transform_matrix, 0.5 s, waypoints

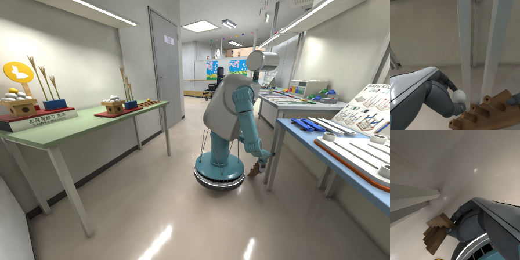R 344 75 274, -28 79 -54, 24 -49 -84, 8, tips 16 37 124, 22 60 125, 5 60 125. L 276 210 328, 41 -39 -83, -71 -70 -2, 19, tips 15 -24 124, 15 -70 126, 7 -45 63. Base. Camera 312 -1098 1036, -42 83 -37, 89 45 -1
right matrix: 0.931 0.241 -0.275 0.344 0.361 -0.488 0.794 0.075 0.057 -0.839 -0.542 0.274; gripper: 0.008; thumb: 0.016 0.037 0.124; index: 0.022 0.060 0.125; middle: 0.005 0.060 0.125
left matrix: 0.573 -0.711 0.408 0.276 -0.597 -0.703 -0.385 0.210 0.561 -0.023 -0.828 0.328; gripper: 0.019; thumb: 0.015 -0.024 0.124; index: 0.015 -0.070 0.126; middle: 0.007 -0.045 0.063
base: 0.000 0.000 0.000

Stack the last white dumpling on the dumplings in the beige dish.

right matrix: 0.679 0.606 -0.415 0.369 0.718 -0.429 0.548 0.079 0.154 -0.670 -0.726 0.316; gripper: 0.000; thumb: 0.019 0.066 0.110; index: 0.020 0.043 0.118; middle: 0.005 0.047 0.120
left gripper: 0.003; thumb: 0.016 -0.034 0.122; index: 0.016 -0.059 0.123; middle: 0.007 -0.045 0.062
